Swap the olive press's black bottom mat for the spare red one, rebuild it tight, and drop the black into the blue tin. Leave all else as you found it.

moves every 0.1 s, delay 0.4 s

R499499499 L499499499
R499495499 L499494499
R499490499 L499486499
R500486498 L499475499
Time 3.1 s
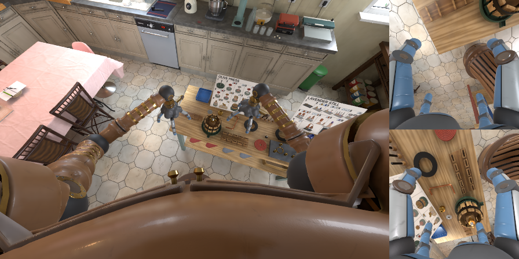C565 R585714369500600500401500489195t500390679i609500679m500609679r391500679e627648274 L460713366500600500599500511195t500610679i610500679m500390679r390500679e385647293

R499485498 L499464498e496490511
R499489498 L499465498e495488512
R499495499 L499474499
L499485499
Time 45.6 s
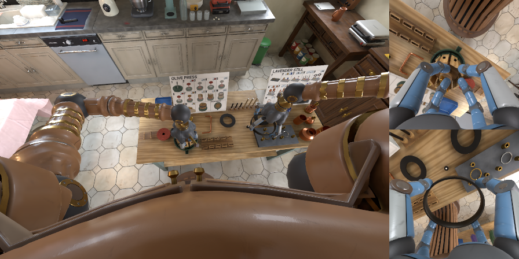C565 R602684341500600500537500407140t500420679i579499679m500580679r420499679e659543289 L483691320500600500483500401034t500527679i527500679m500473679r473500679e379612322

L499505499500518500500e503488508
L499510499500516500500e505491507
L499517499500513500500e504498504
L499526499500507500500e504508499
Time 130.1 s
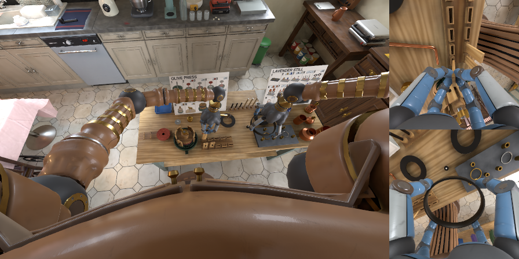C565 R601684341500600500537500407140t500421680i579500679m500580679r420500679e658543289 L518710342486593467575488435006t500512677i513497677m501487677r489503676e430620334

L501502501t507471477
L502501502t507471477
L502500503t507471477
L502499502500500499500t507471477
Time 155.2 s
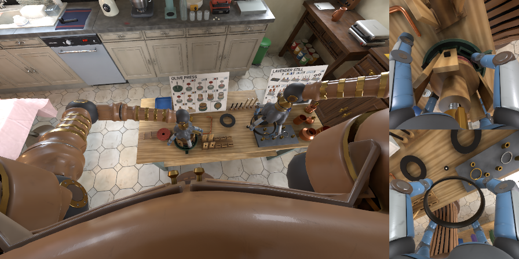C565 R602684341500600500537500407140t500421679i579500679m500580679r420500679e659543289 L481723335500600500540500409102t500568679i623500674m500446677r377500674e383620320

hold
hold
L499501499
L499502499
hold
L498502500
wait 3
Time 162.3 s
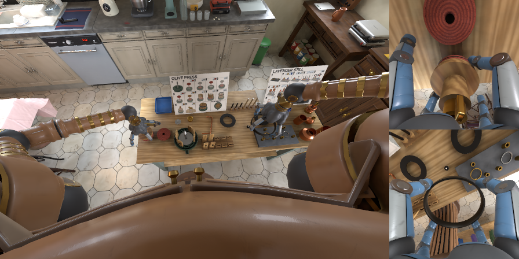C565 R602683341500600500537500407140t500421679i579500679m500580679r420500679e659543289 L409728344500600500570500428091t500558678i621500676m499447678r384500677e342607280

L499504500
L500503499t500477493m501534487
L500501499t500492498m500512497
Lt500501500m500500501
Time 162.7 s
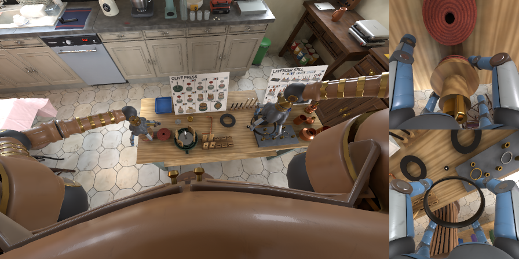C565 R602683341500600500537500407140t500421679i579500679m500580679r420500679e659543289 L409729344500600500570500428091t500558678i621500676m499447678r384500677e343608280

Lt500501500m500499500
Lt500502500m500499500
Lt500502500m500499500
Lt500505500i505500497m500493500r494500497
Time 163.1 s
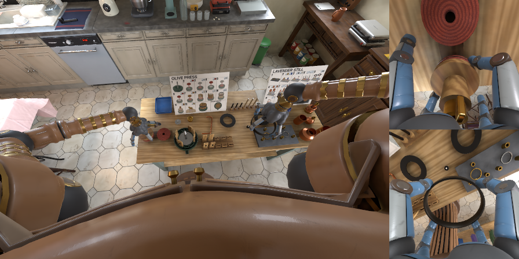C565 R602684341500600500537500407140t500421679i579500679m500580679r420500679e659543289 L409731344500600500570500428092t500558678i621500676m499447678r384500677e343610281

Lt500509500i514500491m501487500r484500491
Lt500506501i515500491r480500488
Lt500502501i515500490m501494501r480500487
Li512500490r485500489
Li508500493
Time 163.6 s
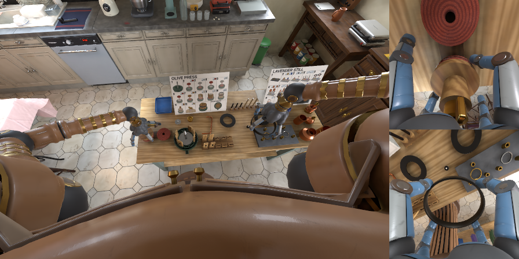C565 R602684341500600500537500407140t500421679i579500679m500580679r420500679e659543289 L409731344500600500570500428103t500564678i623500674m499441678r381500676e343610281

Lr495500496
Li503500497r497500498
hold
L500498499i503500497r499500499
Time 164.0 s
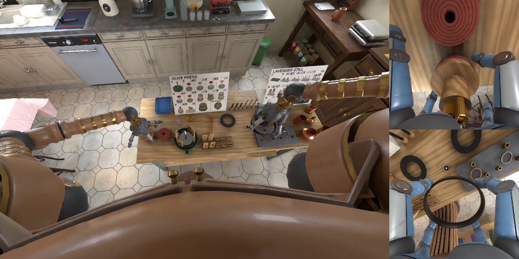C565 R602684341500600500537500407140t500421679i579500679m500580679r420500679e659543289 L409731344500600500570500428116t500568679i640500663m500432679r359500661e343610281

L500491499i504500497
L499480499e495487502
L499467498r497500497e492479502
L500457498i505500496e490475501
Ri467504496m498463496r538503495 L503453498500501500500i505500496e491474502
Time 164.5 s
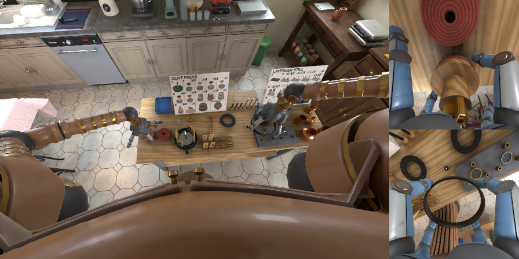C565 R602684341500600500537500407140t500421679i579500679m500580679r420500679e659543289 L409731344500600500570500428116t500568679i638500665m500432679r354500658e343610281

L507453498500502500500t500497500i504500496m500503500r497500498e494475505
L519460497499504500500t500491500m500509500e500481513
L533470495499505500500t500488500m500512500e507490522
L543480495500506500500t500488500m500512500e514498529
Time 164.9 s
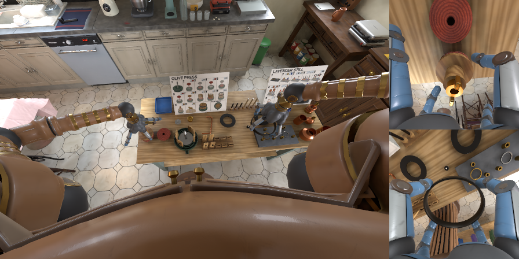C565 R602684341500600500537500407140t500421679i579500679m500580679r420500679e659543289 L409717344500600500570500428115t500568679i642500661m500432679r357500660e339601280

L548487494500506500500t500496499m500506499r500501500
L550492493499506500500t500486496i501500499m500521494r505500504
L551496492499507499500t500499500i504500496m500502500r499500500e527512535
L550499493500507499500t500490498i502500498m500513497r503500502e530512535
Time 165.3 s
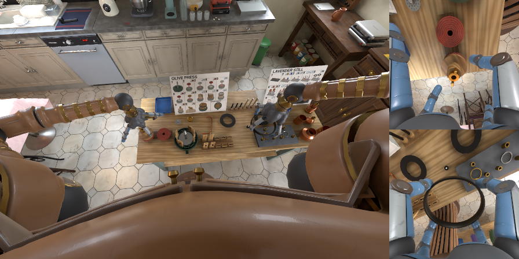C565 R602684342500600500537500407140t500421679i579500679m500580679r420500679e660543290 L417700343500600501566501424100t500560679i642500661m500439679r355500658e339593285

L550501492500507500500t500504502i505500496m500493503r497500498e532514534
L550503492500506500500e535517532
L549505493500506499500e537516530
L549509493501507499500i504500496e539516528
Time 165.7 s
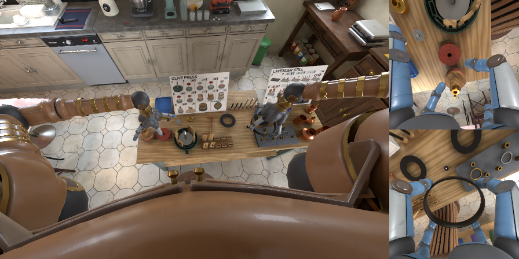C565 R602684341500600500537500407140t500421679i579500679m500580679r420500679e659543289 L439696341500600500558500418072t500547677i641500662m500455676r357500660e348596299

L547512493501506499500t500501500e540517525
L540519493500506500500i503500497
L530527495500505500500i504500496
L517535497501503499500i503500497
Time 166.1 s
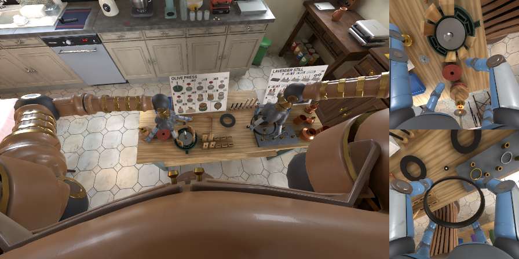C565 R602684341500600500537500407140t500421679i579500679m500580679r420500679e659543289 L461698338500600500549500413082t500551679i643500660m500450679r354500657e363603313

L506537498i505500496e511519496
Rr537504495 L500531498e506513496
L498521499i503500497
L498511498
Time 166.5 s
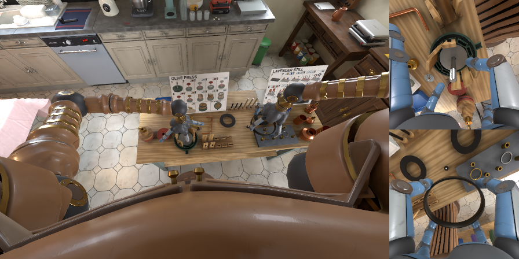C565 R601684341500600500537500407140t500421679i579500679m500580679r420500679e659543289 L479707336499600500542500409083t500552679i643500660m500449679r354500658e379611322

hold
hold
hold
L499501499
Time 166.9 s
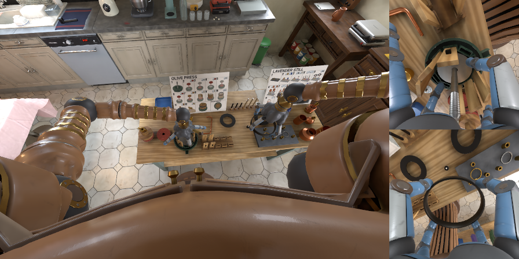C565 R602684341500600500537500407140t500421679i579500679m500580679r420500679e659543289 L481720335499600500541500409083t500552679i646500657m500449679r354500658e383618321

L499504500
L499507500
L499509499
L499507499
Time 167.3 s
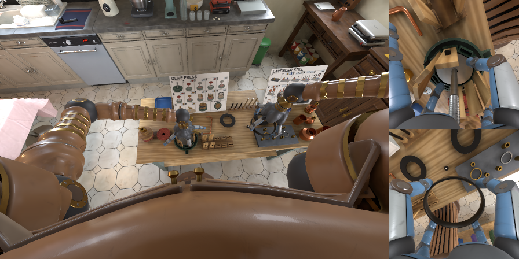C565 R602684341500600500537500407140t500421679i579500679m500580679r420500679e659543289 L481721335500600500541500409083t500552679i646500657m500449679r354500658e383619320

L499506499
Lm500497501
L498506500500500500500
Lt500502501m500496501
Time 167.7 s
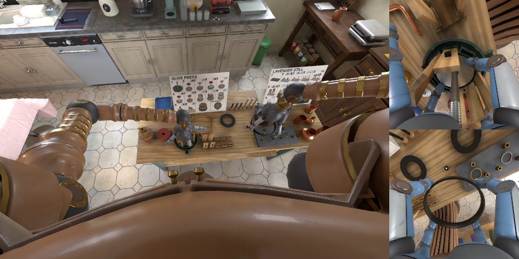C565 R602684341500600500537500407140t500421679i579500679m500580679r420500679e659543289 L481724336500600500541500409081t500551678i646500657m500450678r354500658e384620320

hold
Lt500499501m500500501
L498506499500500500500t500497501m500502501
hold
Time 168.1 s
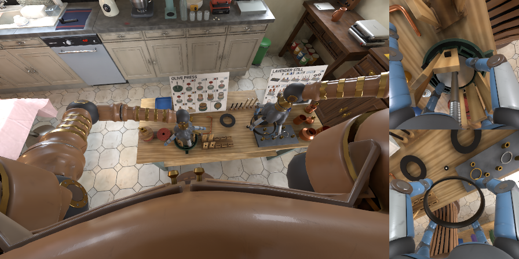C565 R602684342500600500537500407140t500421679i579500679m500580679r420500679e659543290 L481724336500600500540500409081t500551678i646500657m500451678r354500658e384620320

Lt500496500m501503501
Lt500495500
Lt500495500m501504501
L499506499t500499500
Lt500495498i498500502m501506498r501500500
Lt500490497i493500506m501514496r504500504
Lt500485495i492500506m501519493r508500507
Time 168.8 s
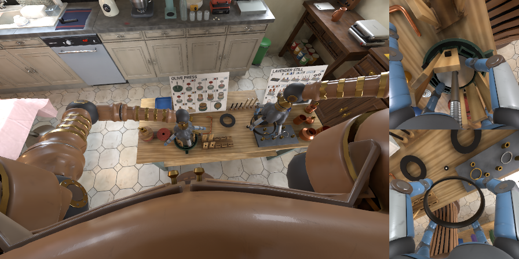C565 R601684342500600500537500407140t500421679i579500679m500580679r420500679e659543290 L481724336501600500540500408079t500550679i646500657m499451678r354500658e383620320

Li492500506r508500507
Li492500506r509500507
Li492500505m501519495r507500505
Li492500505r505500503
Li492500505r503500502
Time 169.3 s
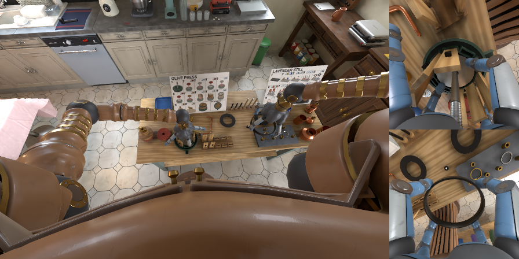C565 R602684342500600500537500407140t500421679i579500679m500580679r420500679e659543290 L481724336501600500540500408078t500550679i640500662m499452678r359500662e384620320

Lt500483495i492500505m501523493r504500502
L498503499t500479493i492500505m501528490r505500503
L498501499i491500504m501529489
L498497499t500478492i493500504r505500502
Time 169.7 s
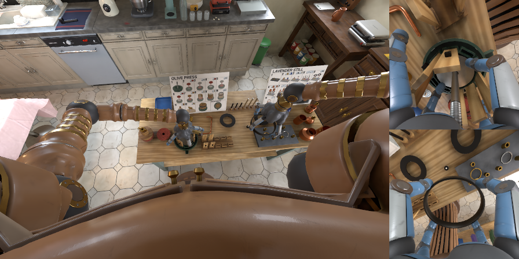C565 R602684342500600500537500407140t500421679i579500679m500580679r420500679e659543290 L481724336500600500540500408078t500550678i630500669m499452678r369500670e384620320

L498491499i495500502r504500502e500494504
Rt499518500i467503496m499463496r538505495 L499484499r504500502e499490506
L499478499r505500502
L499473499
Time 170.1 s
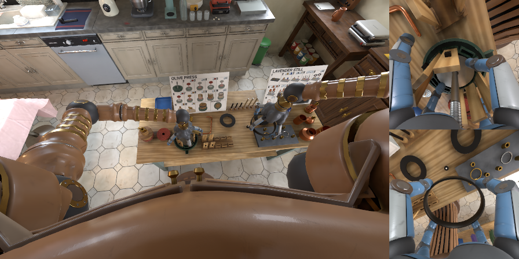C565 R601684342500600500537500407140t500421679i579500679m500580679r420500679e659543290 L481724336500600500540500408078t500550678i621500675m499452678r374500673e383620320

L499470499
L499469499r502500501e498485507
L499469499e498483508
L499469498e498485506
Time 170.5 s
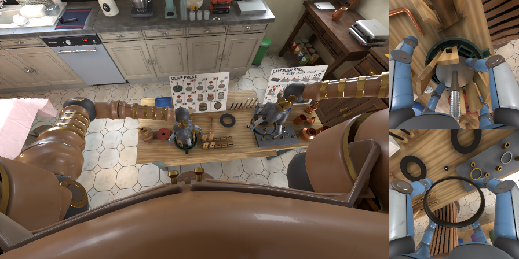C565 R602683341500600500537500407140t500421680i579500679m500580679r420500679e659543289 L481718336500600500540500408078t500549678i616500677m498451678r380500675e382617321

L499469499e498485506
L499469499
L497469497500501500500
L486476489500506500500
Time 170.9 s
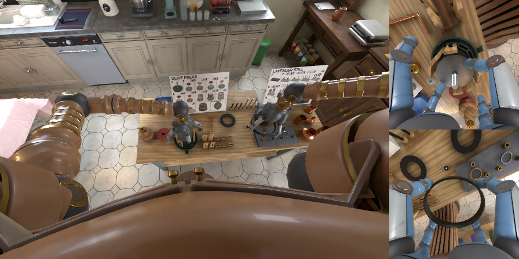C565 R602683341500600500537500407140t500421680i579500679m500580679r420500679e659543289 L481705336501600500540500409078t500549678i616500677m498451678r383500677e380611323

L473486479500511500500e476483490
L465499474500514500500e471485484
L462512471499515500500e469490479
L463522472499515501500e473494479
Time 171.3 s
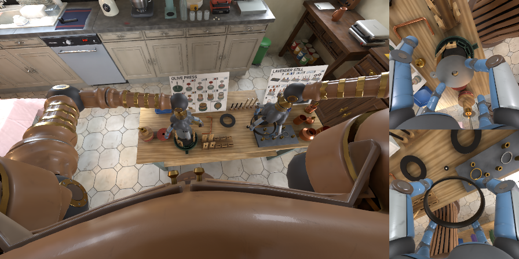C565 R602684341500600500537500407140t500421680i579500679m500580679r420500679e659543289 L481691335501600501540500408078t500549678i616500677m498451678r384500677e378604324

L467528475500515501500e478496481
L472534478500515500500e484499484
L475538480499515500500e488502487
L479541484499515500500e494506491
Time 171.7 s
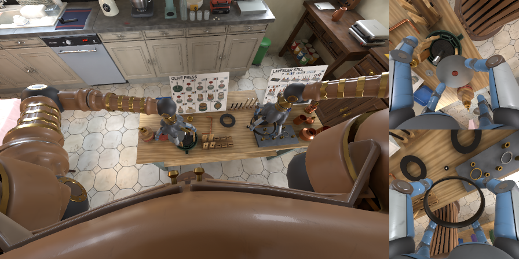C565 R602684341500600500537500407140t500421680i579500679m500580679r420500679e659543289 L467690325501600500521500402078t500549678i616500677m498451678r384500677e365598317

L483543487500514500500e500509495
L488545490500513500500e506512500
L493544494500512500500e510514503
L496536497500509500500
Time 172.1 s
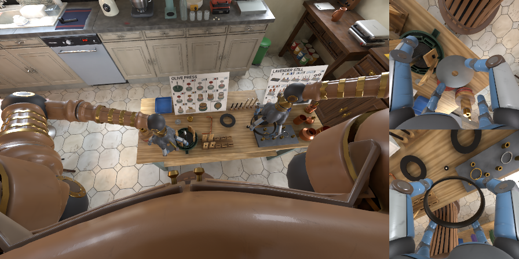C565 R602684341500600500537500407140t500421680i579500679m500580679r420500679e659543289 L454705316500600500497500400077t500549678i616500677m498451678r384500677e357598309

L498526498500505500500
L499515498
L500507498
hold
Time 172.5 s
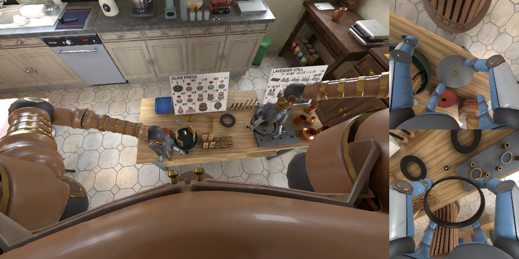C565 R602684341500600500537500407140t500421680i579500679m500580679r420500679e659543289 L449726312500600500476500403077t500548678i616500677m498451678r384500677e359604309

hold
hold
L499500499t500480493
Lt500486495i508500497m502521492r493500496
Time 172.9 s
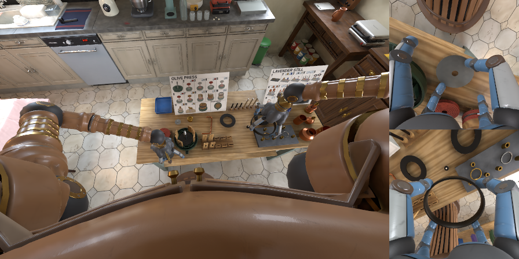C565 R602684341500600500537500407140t500421680i579500679m500580679r420500679e659543289 L449734311500600500472500404077t500548678i616500677m498451678r384500677e361608308

L499499499t500498499i517500491m502505498r481500490
Lt500507500i522500487m502493500r478500486
Lt500509501m502491501r480500486
Li515500489m501490501r488500490
Lm500495501r488500490
Lt500501500m500499500r491500492
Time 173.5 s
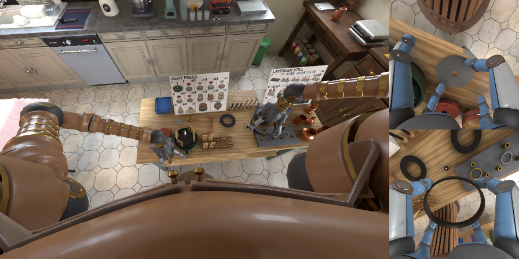C565 R602684341500600500537500407140t500421680i579500679m500580679r420500679e659543289 L449734311500600500472500404078t500549678i624500673m498451678r376500673e361608308

Lt500499500r497500497
hold
hold
L499491499500499499500
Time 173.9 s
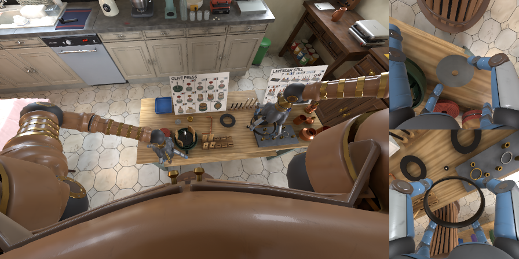C565 R602684341500600500537500407140t500421680i579500679m500580679r420500679e659543289 L449734311500600500472500404095t500557679i643500660m500443679r357500661e361608308

L500480500501497498500t500496500m500503500
L501467501502492497500t500497499m500503499e486485493
L504458502502488495500t500490497i496500503m500513497r504500503e482483489
L509455506501486494500t500499500i500500499m500501500r499500500e482486487
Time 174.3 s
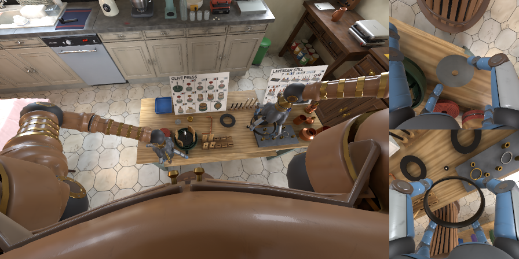C565 R602684341500600500537500407140t500421680i579500679m500580679r420500679e659543289 L449734311500600500472500404094t500556679i645500658m500443679r355500658e361608308

L514456510501486493500t500493499i498500502m500509498r502500502e487491488
L520460514501485493500t500503502i503500498m500497502r497500498e493497493
L525467519501485493500t500503501m500498501e500505498
L531475523501485492500i501500499e508512503
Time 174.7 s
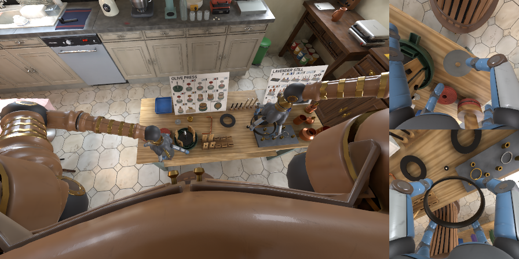C565 R602684341500600500537500407140t500421680i579500679m500580679r420500679e659543289 L451718313506600503486503401080t500549677i643500660m500450677r357500660e355602304

L535483525500485492500
L537495526500486492500
L535505526500486492500i502500498
L528518521500487492500
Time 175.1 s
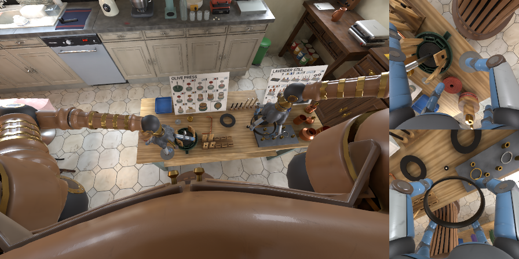C565 R602684342500600500537500407140t500421680i579500679m500580679r420500679e659543290 L461702321515599506509505401083t500552679i646500658m500449679r354500657e351601301

L520529514501490493500e514530492
L510537506501494496500
L502538501
L499531499501499499500
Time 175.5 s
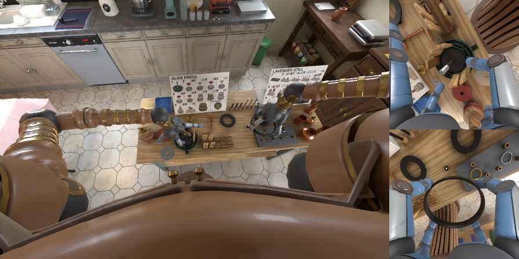C565 R602684341500600500537500407140t500421680i579500679m500580679r420500679e659543289 L477701332525596509531501405085t500552679i643500660m500448679r354500657e358612303

L499521499
Rt499518499i467504496r538504495 L499510499
hold
L499500499
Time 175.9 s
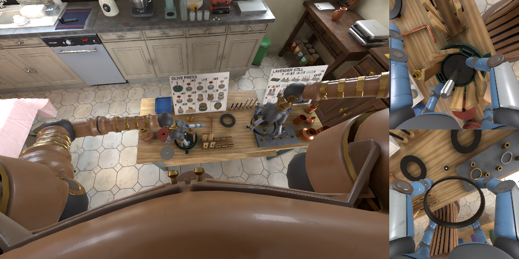C565 R602684341500600500537500407140t500421680i579500679m500580679r420500679e659543289 L481717335528595511539499408085t500552679i643500660m500448679r354500657e364624300

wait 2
L499501499
L499504499e501499503
L499508499
L499510499
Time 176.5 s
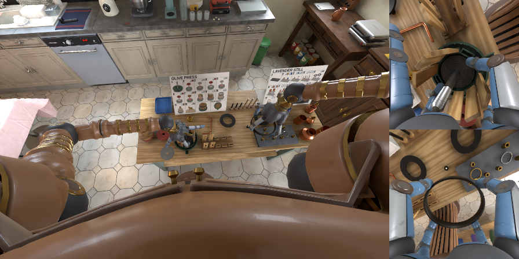C565 R602684341500600500537500407140t500421680i579500679m500580679r420500679e659543289 L481721335528595512539500408085t500552679i643500660m500448679r354500657e365627297

L499508498
L498506498t500501500
Lm499497501
Lt500503501m498496502
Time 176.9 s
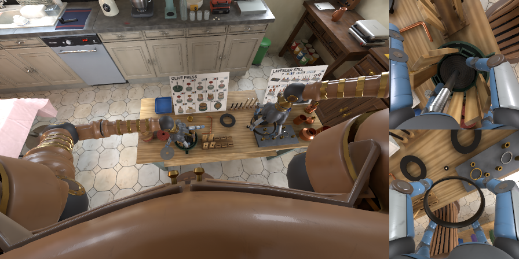C565 R602684341500600500537500407140t500421680i579500679m500580679r420500679e659543289 L481723336528595512539500408085t500552679i643500660m500448679r354500657e365627298

Lt500504501m498495502
Lt500505501m497494502
Lt500500501m498498502
Lt500497501m498502502
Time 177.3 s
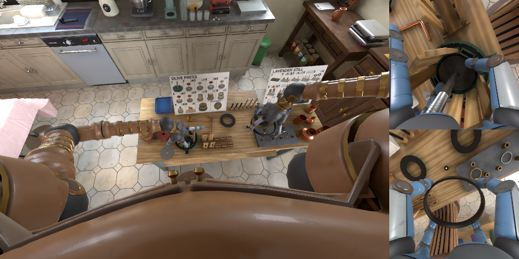C565 R602684342500600500537500407140t500421680i579500679m500580679r420500679e659543290 L481724336529595513539500408079t500549678i643500660m502451677r354500657e365628297

Lt500501501m498502501
Lt500498499i502500498m498503499r501500501
Lt500494498i499500501m498508497r504500504
Lt500490497i494500505m498513496r509500507
Li491500507r509500507
Li491500507r508500506
Li492500506r508500506
Li493500505r508500505
